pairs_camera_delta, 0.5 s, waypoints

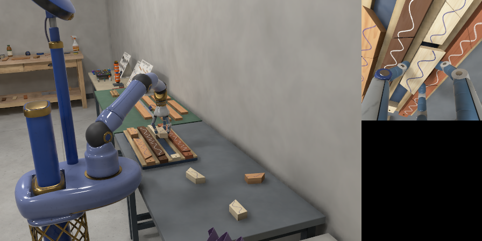R -105 55 2090, 3 95 31, 94 -13 30, 59, tips 0 -37 151, 33 20 150, -32 19 150. Base. Camera 807, -3 -95 -32

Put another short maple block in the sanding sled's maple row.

position x=+0 y=-1 z=-1 rotation rx=+0.1 ry=+0.1 rz=+0.0 grip=-15 thumb thumb_x=+0 thumb_y=+5 thumb_z=-1 index index_x=-1 index_y=-2 index_z=+0 middle middle_x=+1 middle_y=-3 middle_z=+0 | base forward=+0 left=+3 turn_left=+0.0
